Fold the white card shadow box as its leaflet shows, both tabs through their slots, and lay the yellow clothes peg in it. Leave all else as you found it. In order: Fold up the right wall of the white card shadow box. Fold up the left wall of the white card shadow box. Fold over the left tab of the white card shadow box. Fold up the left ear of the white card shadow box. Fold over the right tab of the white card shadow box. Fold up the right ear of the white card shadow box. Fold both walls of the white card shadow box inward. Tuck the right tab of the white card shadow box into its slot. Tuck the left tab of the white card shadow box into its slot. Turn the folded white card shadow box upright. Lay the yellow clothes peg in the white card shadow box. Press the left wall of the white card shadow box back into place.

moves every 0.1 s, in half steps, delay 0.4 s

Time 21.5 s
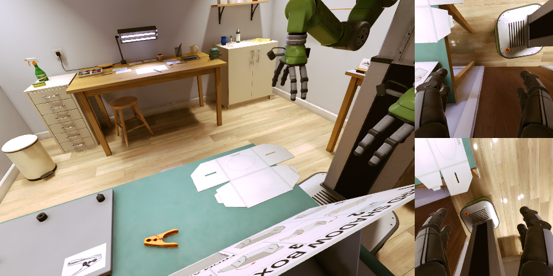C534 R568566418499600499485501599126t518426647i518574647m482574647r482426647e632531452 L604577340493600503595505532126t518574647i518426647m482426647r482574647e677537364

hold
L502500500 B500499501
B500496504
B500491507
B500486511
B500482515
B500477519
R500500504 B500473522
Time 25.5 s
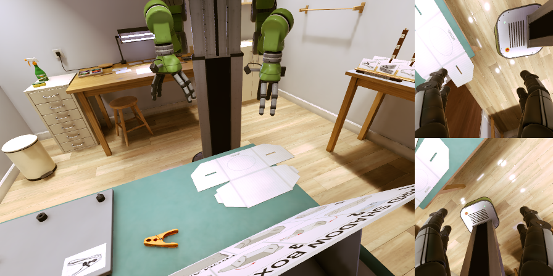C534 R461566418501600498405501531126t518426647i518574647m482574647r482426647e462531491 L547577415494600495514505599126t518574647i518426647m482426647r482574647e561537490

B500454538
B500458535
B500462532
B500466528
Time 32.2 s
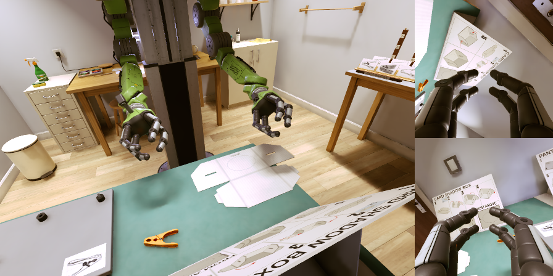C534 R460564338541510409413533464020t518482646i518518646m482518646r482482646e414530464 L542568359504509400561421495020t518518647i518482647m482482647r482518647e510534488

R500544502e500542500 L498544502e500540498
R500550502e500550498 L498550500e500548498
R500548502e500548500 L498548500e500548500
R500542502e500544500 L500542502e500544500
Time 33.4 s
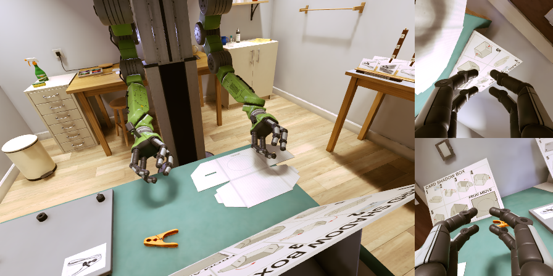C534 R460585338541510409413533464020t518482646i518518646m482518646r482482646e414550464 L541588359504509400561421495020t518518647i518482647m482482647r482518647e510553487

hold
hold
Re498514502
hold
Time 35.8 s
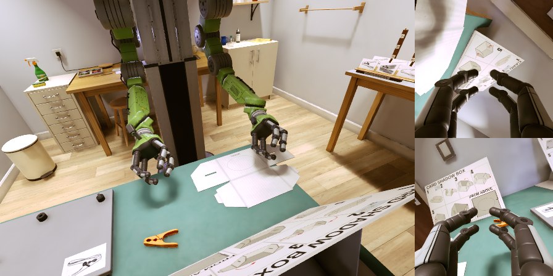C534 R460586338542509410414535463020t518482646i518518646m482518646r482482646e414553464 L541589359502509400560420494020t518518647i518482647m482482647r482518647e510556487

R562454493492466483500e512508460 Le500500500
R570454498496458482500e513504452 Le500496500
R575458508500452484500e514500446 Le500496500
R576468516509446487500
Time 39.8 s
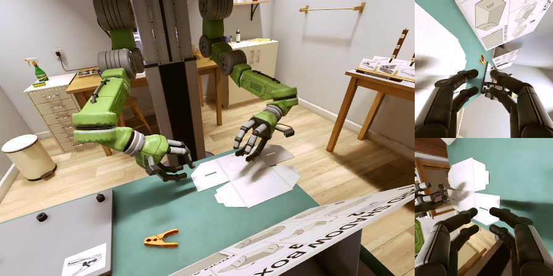C534 R476593351563573525432568473020t518482646i518518646m482518646r482482646e424533410 L520588358433537435476407472020t518518647i518482647m482482647r482518647e523550466

L540510538517524474500
L529504527512516483500
L516500514
L505500506502504498500
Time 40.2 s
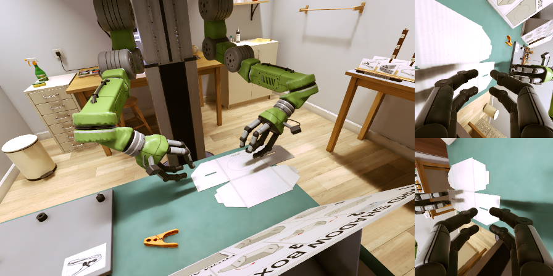C534 R476593351563573525432568473020t518482646i518518646m482518646r482482646e424533411 L528594369433564463442423472020t518518647i518482647m482482647r482518647e529545458

hold
hold
hold
R496502502 L490512501503500492500e492494497
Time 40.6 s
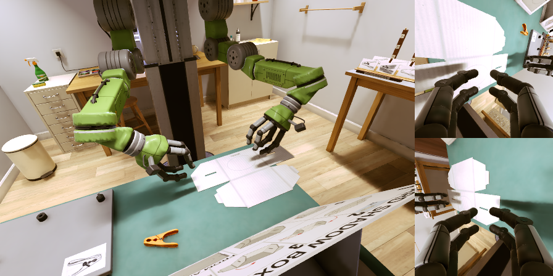C534 R476593351563573525432568473020t518482646i518518646m482518646r482482646e424533411 L533596374436573474432431473020t518518647i518482647m482482647r482518647e532541455

R494504503498502504500 L482526498508500481500
R492506503 L473538495509500475500
R493506505497500506500 L471546493511500471500
R490508503497500508500 L477548497509500477500
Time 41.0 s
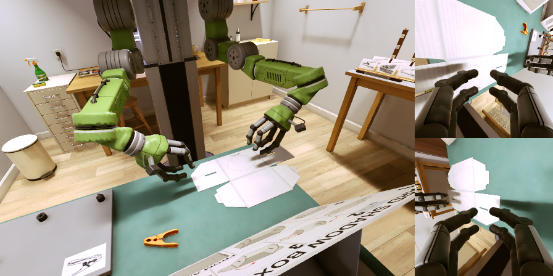C534 R476593351563573525432568473020t518482646i518518646m482518646r482482646e424533411 L533596374437573475432432473020t518518647i518482647m482482647r482518647e532541455

R490508503497500508500 L486542498504500483500
R490510503497500508500 L494532501501500492500
R488510503495500509500 L498520502
R488512503495500511500 L492512503
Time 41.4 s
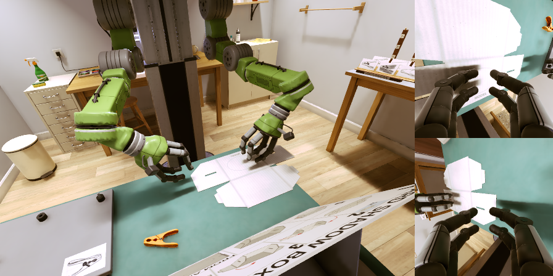C534 R474595352560576524429565472020t518482646i518518646m482518646r482482646e424533412 L528605373451585481421448469020t518518647i518482647m482482647r482518647e527542454

R488514503495500511500 L484508500
R488514501497500510500 L476508499i500496502m500496502
R486514502497500510500 L472508499m500495502
R488512501495500511500 L470508501i500495502
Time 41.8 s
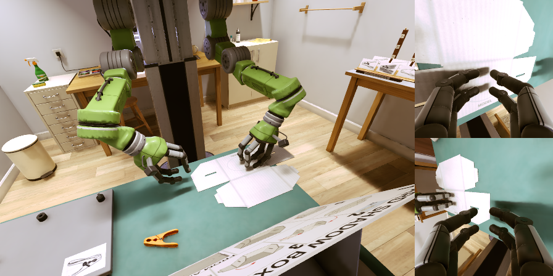C534 R472597352556580522425560471020t518482646i518518646m482518646r482482646e424533413 L528610373456588482418452468017t518518647i518485645m482485645r482518647e525545454

R488512503495500511500 L468508502i500494502m500494502
R488512503495500511500 L468508502m500494503
R486512504497500510500 L468508502i500493503m500493503
R488512501497500510500 L470510501
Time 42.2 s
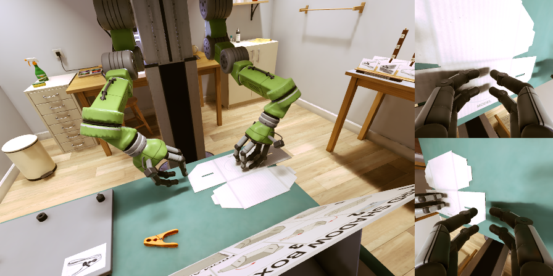C534 R469600352549585520421553469020t518482646i518518646m482518646r482482646e424534414 L523610371456588482418453468017t518518647i518485646m482485645r482518647e523545454

R490512501497500508500 L470510501m500493502
R490510503497500506500 L468512502i500494502m500493502
R492508503497500506500 L468512502
R494506501497500506500 L470512503i500494502
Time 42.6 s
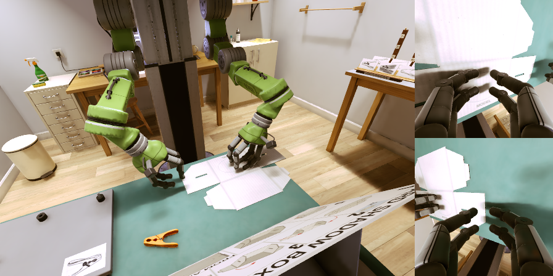C534 R466603352543589517417546468020t518482646i518518646m482518646r482482646e424535416 L518610371456588482418453468019t518518647i518483646m482483646r482518647e521545455

R494506501 L474512505i500494502
R496504500498502502500 L484512504m500493503
hold
R500498502 Li500494502
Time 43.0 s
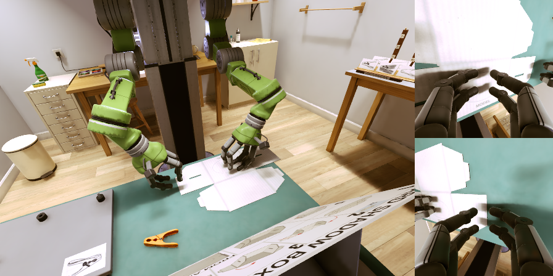C534 R465605352538591515415541467020t518482646i518518646m482518646r482482646e424536417 L513610370456588482418453468019t518518647i518482646m482483646r482518647e519545455

hold
R500500500
R508510499e505512493 Le500504500
R514520498500498500500 L494512505
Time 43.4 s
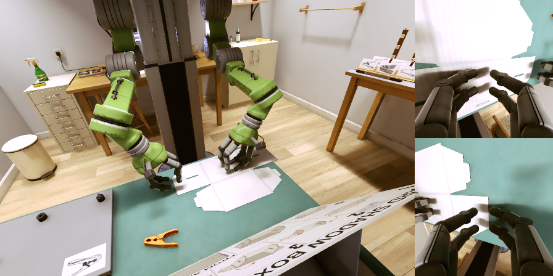C534 R464606352537592514414539467020t518482646i518518646m482518646r482482646e424537418 L511610370456588482418453468020t518518647i518482647m482482647r482518647e518545455

R510524501
R502522500
Re502524498
hold
Rm500502501 L494512505
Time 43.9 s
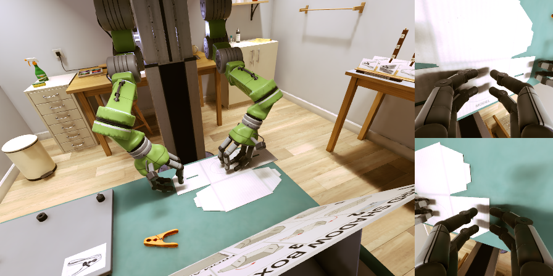C534 R466608352537592514414539467020t518482646i518518646m482518646r482482646e425539418 L511610370456588482418453468020t518518647i518482647m482482647r482518647e518545455

Ri500502501e500510500 Le500502500
hold
Rm500503501
R500502502i500503501
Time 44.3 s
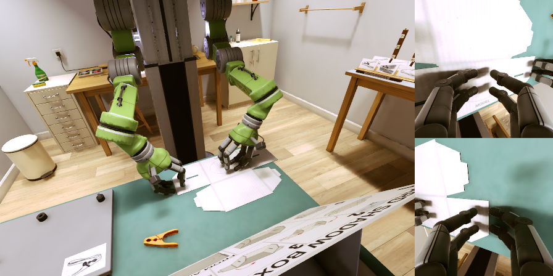C534 R466611352537592514414539466019t518482646i518517646m482516646r482482646e425541417 L511610370456588482418453468020t518518647i518482647m482482647r482518647e518545455

R502502504 Li500495501
R504500504m500504501
R509502505i500503501 Lm500494502
R511502507
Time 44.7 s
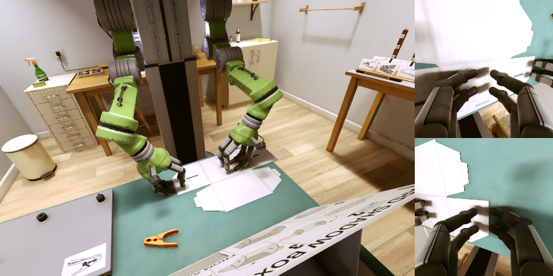C534 R466611352537592514414539466019t518482646i518517646m482517646r482482646e425542417 L511610370456588482418453468020t518518647i518482647m482482647r482518647e518545455

R511502507m500502501
R511502507 Li500496502
R507502505502500498500
R504500504504500496500i500499500m500499501
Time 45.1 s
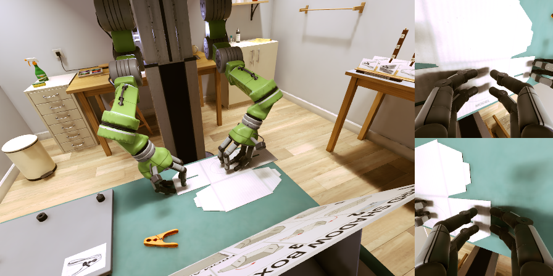C534 R467611352537592514414539466021t518482646i518518647m482519646r482482646e426542418 L511610370456588482418453468021t518518647i518481647m482482647r482518647e518545455

R502498504505500491500i500497500m500497500 Li500497501
R500494502505500487500m500496500
R498490502506500481500i500495499m500495499
R498484502509500477500i500494498m500493499 Lm500494502
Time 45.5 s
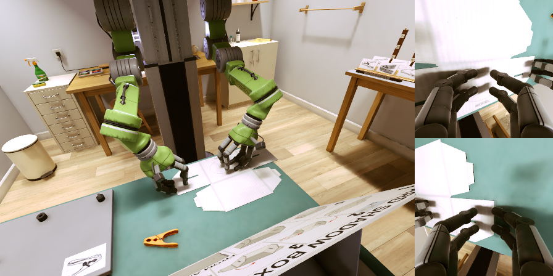C534 R468610353537592514414539467024t518482646i518522647m482522647r482482646e426541418 L511610370456588482418453468021t518518647i518481647m482482647r482518647e518545455

R500482502509500477500i500493498m500492498
R502480502509500477500i500492498
R504476502509500475500i500491497m500491497 Li500497501
R506474503509500475500i500491497m500490497 Li500498501
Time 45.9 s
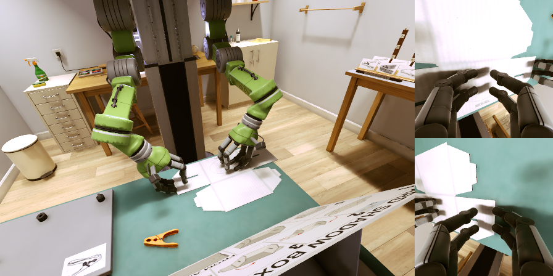C534 R468608353546587517419549468025t518482646i518523648m482523648r482482646e425541417 L511610370456588482418453468021t518518647i518481647m482482647r482518647e518545455

R511472505509500477500i500491497m500490497 Lm500495502
R515470508508500479500i500492498m500491498
R519470510506500483500
R523470511507500487500 Li500498501
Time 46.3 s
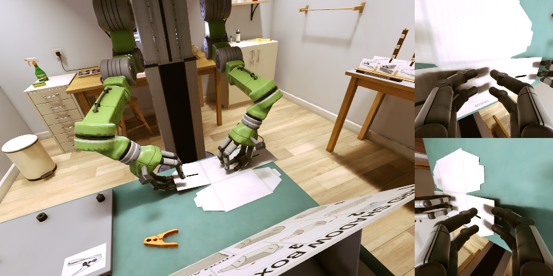C534 R467603353559578523428563471023t518482646i518521647m482521647r482482646e422539414 L510610370456588482418453468021t518518647i518481647m482481647r482518647e518545455

R530470513
R534470514i500501501m500500501 Li500499501m500495502
R536470516i500504502m500502502 Lm500495502
R538472518i500506503m500505503
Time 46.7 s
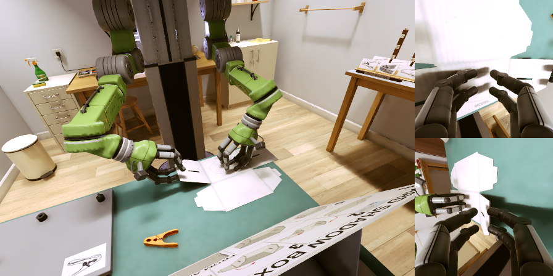C534 R469596353568569526436573474015t518482646i518513645m482513645r482482646e420537412 L510610370456588482418453468021t518518647i518481647m482481647r482518647e518545455

R542474517i500507503m500506503
R544478519i500508503m500507503
R549482521i500509503m500508503
R553488522i500509502m500508503
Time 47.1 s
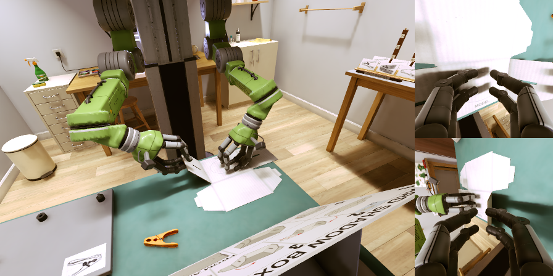C534 R475589356569567527437574475013t518482646i518511644m482511644r482482646e422534414 L511610370456588482418453468020t518518647i518482647m482482646r482518647e518545455

R555494522i500509502m500509503
R555500522i500510502m500509503 Li500497501
R553506522i500503501m500511503 Lm500494502
R549510521i500498499
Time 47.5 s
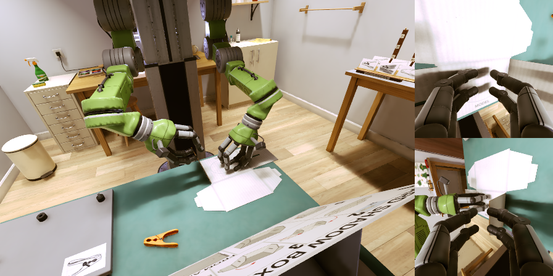C534 R485584359569567527437574475016t518482646i518514646m482514646r482482646e424532417 L511610370456588482418453468020t518518647i518482647m482482646r482518647e518545455

R540510518i500496499
R532510515
R523510511m500500499 Lm500493502
R517508508m500498499
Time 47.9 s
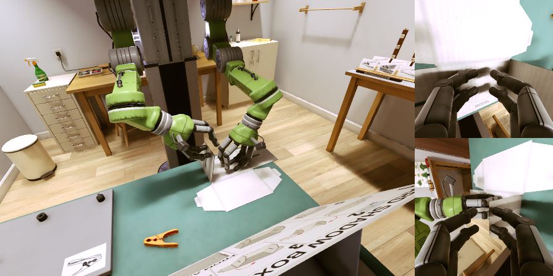C534 R496584364569567528437574476024t518482646i518522648m482520648r482482646e428533419 L511610370456588482418452468019t518518647i518483646m482483646r482518647e518545455

R511504505m500497499
R504500502m500496499
R494488499m500496499 Li500496502
R487476495m500496499
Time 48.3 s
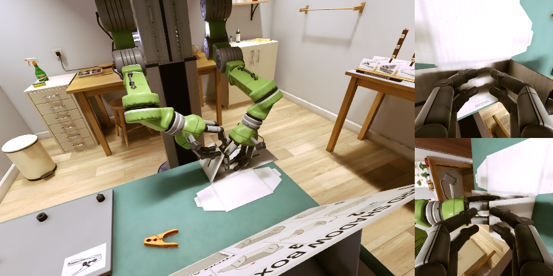C534 R502587366569567528437574476021t518482647i518518647m482523648r482482646e430534420 L511610370456588482418452468019t518518647i518483646m482483646r482518647e518545455

R483470494 Lm500493503
R483470494498500504500m500499500 L499508506
R488478497497500508500 L515488510
R498484500495500513500 L536468516i500496501
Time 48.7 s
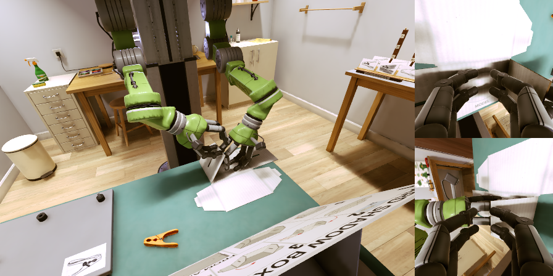C534 R502585366569567527438574476021t518482647i518518647m482520647r482482646e431534420 L511610370456588482418452468019t518518647i518482647m482482646r482518647e518545455

R509496507494500515500 L557462522502498500500i500499500
R515508510492500517500 L572476528502500498500i500502499m500503498
R519530510492500519500 L578490533502500496500m500505498
R521548510492500521500 L582496533501500494500i500502499m500505498
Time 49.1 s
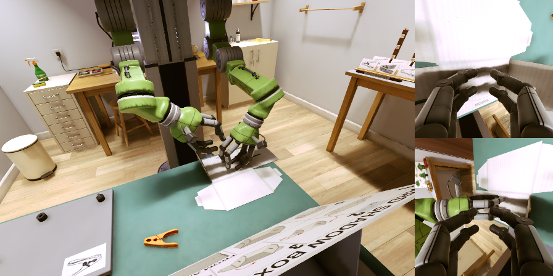C534 R499580365567570526435571475021t518482647i518518647m482518647r482482646e430531421 L513608371456588483418452468022t518518647i518480648m482478649r482518647e518544455

R519566508492500519500 L582498533503500494500
R513576507494500515500 L582498533504500496500
R509580507495500513500 L580498533504500496500
R507574505495500509500 L576500532503500494500
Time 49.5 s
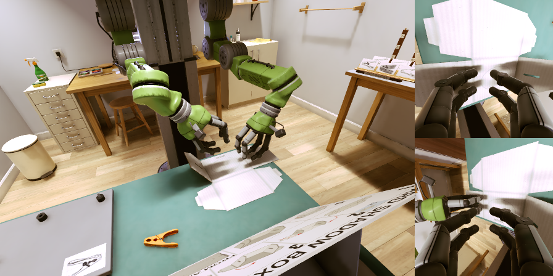C534 R503585366557579522426561471021t518482647i518518647m482518647r482482646e432530422 L528604377458589483417454467021t518518647i518481647m482480647r482518647e523542458

R502562504495502507500 L561512527503500494500
R498550502496502504500 L542524519501500494500
R496534500 L519530510
R496522500 L502524502502500496500
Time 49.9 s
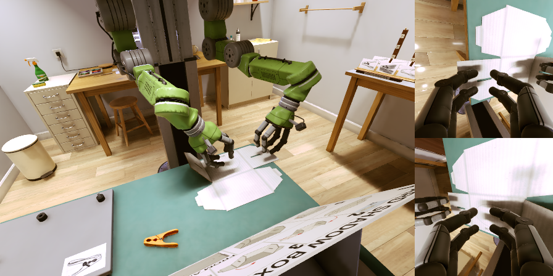C534 R505601367548586520420551469021t518482647i518518647m482518647r482482646e436535421 L545604383460590484416457466020t518518647i518482647m482481647r482518647e528540458

R496512500 L496514500
L496504500500500498500
hold
Ri500504502m500505502
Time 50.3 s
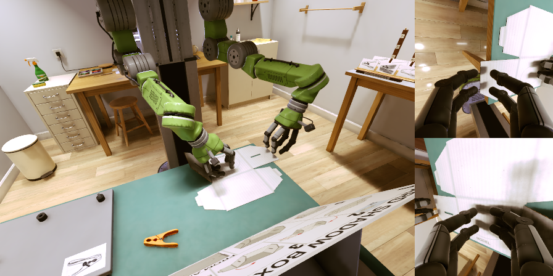C534 R506610367546587518419549468020t518482647i518517646m482517646r482482646e437539421 L553609387463592486415460466020t518518647i518482647m482481647r482518647e532541458

Ri500505502
Ri500506502m500506502
Rm500507502
Ri500507503m500507503 L500500498
Ri500507503m500508503
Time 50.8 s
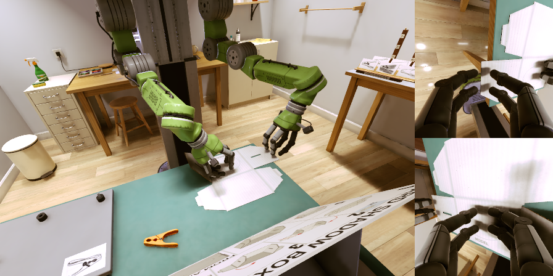C534 R505611367545587517419549468017t518482647i518515645m482515645r482482646e437540421 L553610387464592486414461466020t518518647i518482647m482481647r482518647e532542458

Ri500508503m500508503
Rm500508503
Ri500508503m500509503
Ri500509503 L496500498
L491502495500502500500
Ri500509502m500510502 L489502493
L487500493500502500500
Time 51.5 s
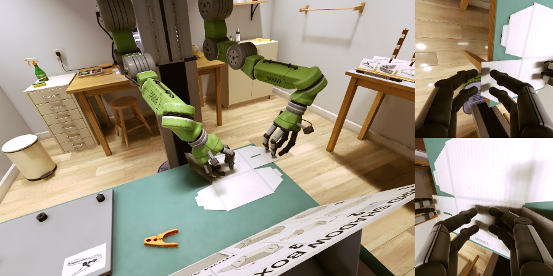C534 R505610367546587517419549468018t518482647i518516646m482516646r482482646e437539421 L553610386464592486414461466020t518518647i518482647m482481647r482518647e532542458

Ri500510502m500510503 L487500495
Rm500510503 L490500497
L492498497
R496510502i500510503m500511503 L494496499498500502500
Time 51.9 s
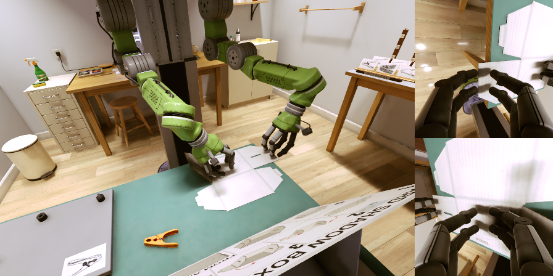C534 R505610367546587517419549468019t518482647i518516646m482516646r482482646e437539421 L551611385464592486414461467020t518518647i518482647m482481647r482518647e531542457

L496494498497500506500i500502499m500502499
L498492500495500511500i500503499
Ri500510503e500502498 L500488500494500517500m500503499e514506498
Rm500511503 L502486502494500521500i500504499m500504499e520506498
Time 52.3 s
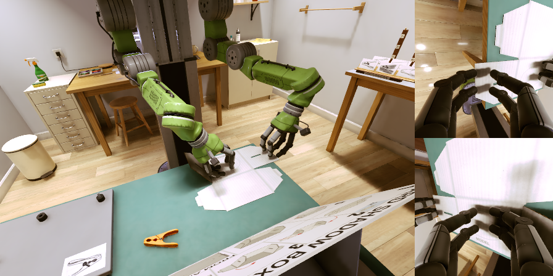C534 R506610367546587517419549468020t518482647i518517646m482517646r482482646e438539421 L550610385464592486414461467022t518518647i518480647m482480647r482518647e531542457

L500482500493500523500i500505499m500505499
Ri500510503 L500480500491500523500
L498476500491500523500i500505499m500505499
L496474498493500523500i500505499m500505499
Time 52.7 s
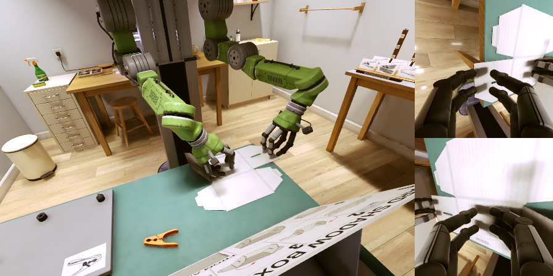C534 R505610367546587517419549468020t518482647i518518646m482517646r482482646e437539421 L550608385456588483418453468023t518518647i518479647m482480647r482518647e532542457

L494472499493500523500i500506499m500505499
L490472497492500521500m500505499
L485470496494500517500i500505499
Rm500510503 L479468492496502515500
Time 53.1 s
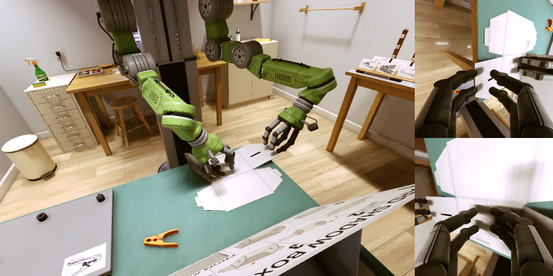C534 R505610367546587517419549468021t518482647i518518647m482518646r482482646e437539421 L550604385443579478426439471021t518518647i518481647m482481647r482518647e537541457

Ri500509502 L475468491497502510500i500502499
L471468489m500501500
L467470490498500502500i500499500m500499500
L462470488i500498501m500497501
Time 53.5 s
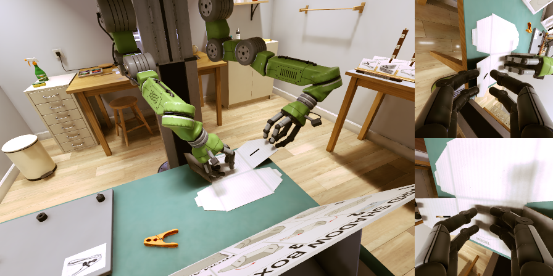C534 R505610367545587517419548468021t518482647i518518647m482518647r482482646e437539421 L549597384433570474435429475018t518518647i518484646m482484646r482518647e540538457

L458472487i500497501
L456474483i500497502m500496502
L452480483i500496502m500495502
L448484482i500496502m500495502
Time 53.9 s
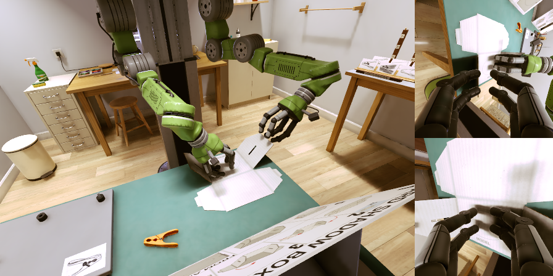C534 R505610367546587517419549468021t518482647i518518647m482518647r482482646e437539421 L544590382431568473437426476016t518518647i518486645m482486645r482518647e538535457

L445490480i500495502m500494502
L443498480
L443504480i500494502m500493502
Ri500508502 L448510482i500493502m500492502
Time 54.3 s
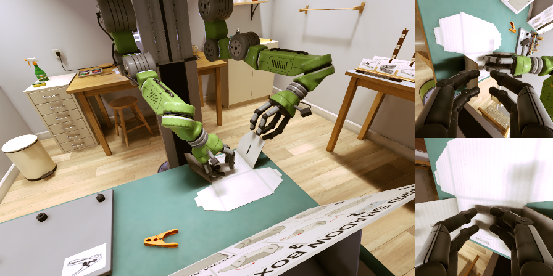C534 R505610367546587517419549468021t518482647i518518647m482518647r482482646e437539421 L535584379431567473437426476017t518518647i518485646m482485646r482518647e534533457

Rm500509503 L454514485
L460514486i500493502m500495501
L469510489m500502500
L477508493i500499500m500503499
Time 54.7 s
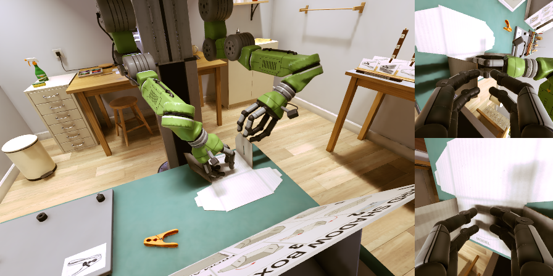C534 R505610367546587517419549468021t518482647i518518647m482518647r482482646e438539421 L524583374431567473437426476017t518518647i518485646m482485646r482518647e529533457

L485506496i500501499m500503499
L492504499i500502499
L502498502i500503499
L519490508
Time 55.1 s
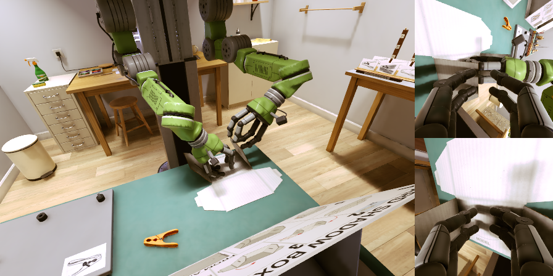C534 R505610367546587517419549468021t518482647i518518647m482518647r482482646e438539421 L516586372431567474437426476024t518518647i518478648m482480647r482518647e526535457

L536484514i500503499
Rm500510503 L551484520
L561488523502500498500
L565496525503500494500i500501500
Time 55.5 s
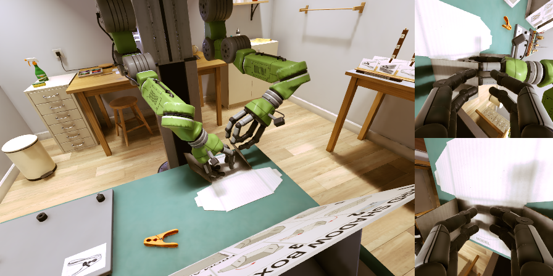C534 R505610367546587517419549468021t518482647i518518647m482518647r482482646e438539421 L516586372431567473437426476023t518518647i518479647m482481647r482518647e525535457

R500506502500500502500 L563506523503500492500
R504494500i500508502 L561516521505500487500
R511484489500502502500 L559518507508500483500
R517476474m500507502 L560508477509496477500
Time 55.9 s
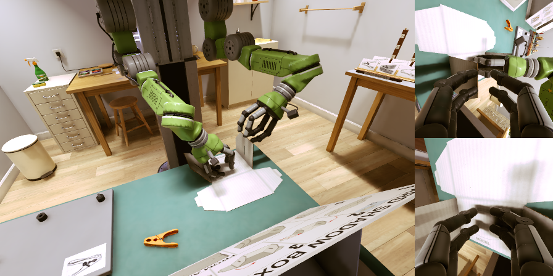C534 R505610367546587517419549468021t518482647i518518647m482518647r482482646e438539421 L527584376432568474437427475021t518518647i518481646m482481647r482518647e529533458

R522476459i500496499m500501500 L553502454511488475500
R524486449i500493498m500493498 L534504446511480477500
R522498449500500498500m500492497 L518514448509476477500
R517506454i500496499m500493498 L509526451505476475500
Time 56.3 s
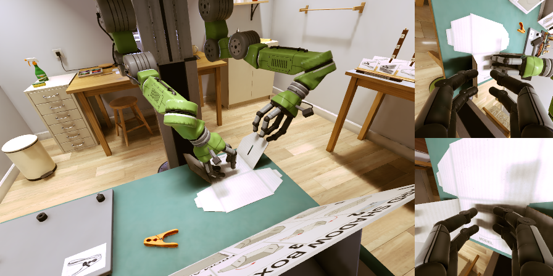C534 R507608365544588517418547469027t518482647i518525648m482526649r482482646e439538420 L541587379439575477430434472020t518518647i518482646m482481647r482518647e533532457

R508516467 L500546464501480476500
R502522482498502498500e508500483 L492568485497486476500e471596509
R499522494 L488578499494492481500
R500518498 L485572508492496483500
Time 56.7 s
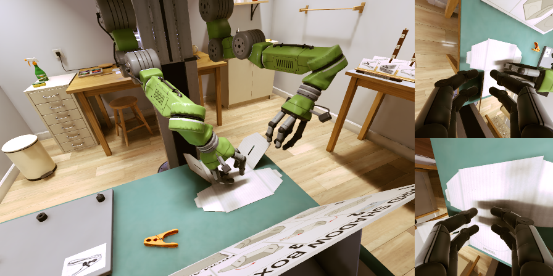C534 R512606355545588518418548469022t518482647i518519647m482520647r482482646e444534410 L549590367455586476425449457020t518518647i518482646m482481647r482518647e536530449

R498514500500500500500 L489550505495498489500
R498512502m500503501
Ri500504501 L498506498500500498500
Ri500505502m500506502
